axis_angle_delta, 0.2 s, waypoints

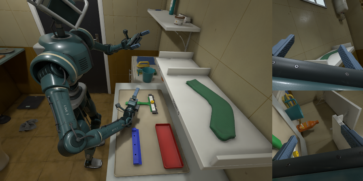R 446 -97 145, 37 91 18, 0 -19 98, 110. L 478 78 465, 50 -73 46, -55 -68 -48, 110. Base. Camera 368 -728 704, 9 77 -63, 100 -7 5

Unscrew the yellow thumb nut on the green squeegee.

right position: 0.0 0.0 0.0
left position: 2.8 -3.2 -10.0; rotation: -0.22 0.97 -0.02 32.7
base: 0.0 0.0 0.0
